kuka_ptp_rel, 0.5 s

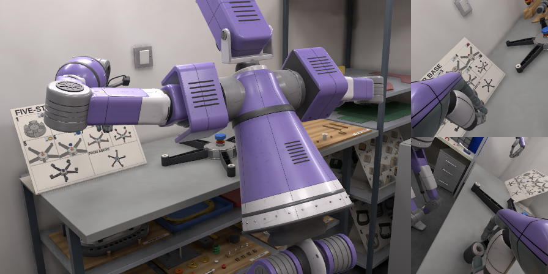R joints 68 79 -50 98 -61 71 97, 407 -327 36, 0 5 -100, 1 100 5, 20, tips 17 23 107, 17 71 108, 6 43 69, -10 41 61. L joints 92 107 -49 133 94 -60 19, 380 338 222, 0 0 -100, -97 24 0, 0, tips 14 -41 123, 22 -50 125, 4 -50 125, -13 -51 122. Torso joints 391. Base. Camera -950 630 582, 87 -41 -29, -44 -90 -4

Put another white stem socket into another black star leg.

R: PTP_REL {A1 1.05, A2 0.83, A3 0.83, A4 0.80, A5 0.58, A6 1.36, A7 1.18}
R: GRIP(20.1)
R: SET_middle({middle_x 0.0, middle_y -0.1, middle_z 4.3})
R: SET_ring({ring_x 0.0, ring_y 1.0, ring_z 1.9})
